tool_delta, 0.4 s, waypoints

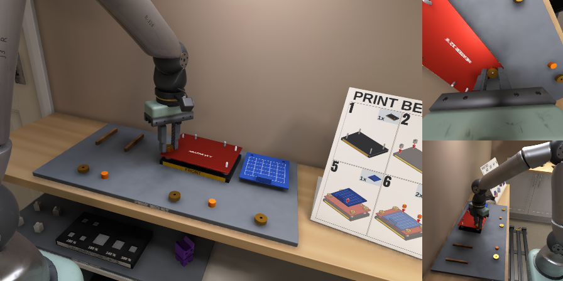R -78 348 616, 0 100 0, -80 0 -60, 24. Camera 1261, 4 46 88, 100 -9 0

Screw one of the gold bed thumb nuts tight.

R500500500500500453510
